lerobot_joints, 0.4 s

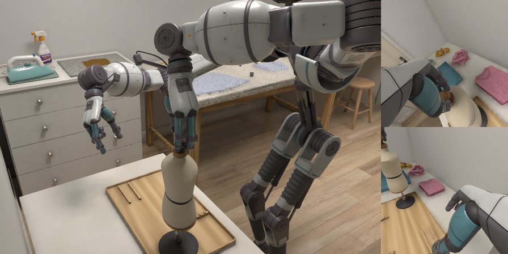R joints 75 27 -41 80 84 -76 -2, 787 -39 206, -35 35 -87, 70 71 0, 60, tips 21 3 153, 22 112 154, 9 55 93. L joints 149 45 -127 107 88 -103 137, 676 327 389, 0 -1 -100, -8 -100 1, 21, tips 22 -37 153, 34 -78 155, 9 -79 154. Torso joints 495. Camera 977 1015 833, -38 -79 -48, -91 42 3
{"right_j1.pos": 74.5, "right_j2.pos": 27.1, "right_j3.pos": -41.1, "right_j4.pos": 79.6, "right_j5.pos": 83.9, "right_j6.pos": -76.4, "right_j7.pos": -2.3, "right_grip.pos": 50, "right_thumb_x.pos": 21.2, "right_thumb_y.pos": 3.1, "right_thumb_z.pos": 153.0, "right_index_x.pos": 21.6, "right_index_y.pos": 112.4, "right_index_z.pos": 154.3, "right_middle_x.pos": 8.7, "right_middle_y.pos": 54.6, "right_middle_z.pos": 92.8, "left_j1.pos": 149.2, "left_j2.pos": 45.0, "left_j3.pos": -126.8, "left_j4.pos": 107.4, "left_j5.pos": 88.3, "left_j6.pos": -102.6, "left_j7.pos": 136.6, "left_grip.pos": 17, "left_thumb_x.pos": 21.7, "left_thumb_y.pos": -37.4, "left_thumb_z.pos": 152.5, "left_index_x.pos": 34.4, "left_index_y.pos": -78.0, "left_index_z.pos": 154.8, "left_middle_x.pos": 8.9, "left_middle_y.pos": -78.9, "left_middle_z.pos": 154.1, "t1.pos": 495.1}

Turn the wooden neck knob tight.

{"right_j1.pos": 74.6, "right_j2.pos": 27.1, "right_j3.pos": -41.0, "right_j4.pos": 79.6, "right_j5.pos": 84.0, "right_j6.pos": -76.5, "right_j7.pos": -2.4, "right_grip.pos": 51, "right_thumb_x.pos": 20.6, "right_thumb_y.pos": 3.0, "right_thumb_z.pos": 153.1, "right_index_x.pos": 21.6, "right_index_y.pos": 112.4, "right_index_z.pos": 154.3, "right_middle_x.pos": 8.7, "right_middle_y.pos": 54.0, "right_middle_z.pos": 92.3, "left_j1.pos": 153.3, "left_j2.pos": 59.8, "left_j3.pos": -126.7, "left_j4.pos": 119.0, "left_j5.pos": 71.4, "left_j6.pos": -78.1, "left_j7.pos": 89.1, "left_grip.pos": 5, "left_thumb_x.pos": 22.9, "left_thumb_y.pos": -52.3, "left_thumb_z.pos": 148.6, "left_index_x.pos": 32.6, "left_index_y.pos": -69.0, "left_index_z.pos": 152.0, "left_middle_x.pos": 8.8, "left_middle_y.pos": -72.4, "left_middle_z.pos": 151.6, "t1.pos": 494.8}
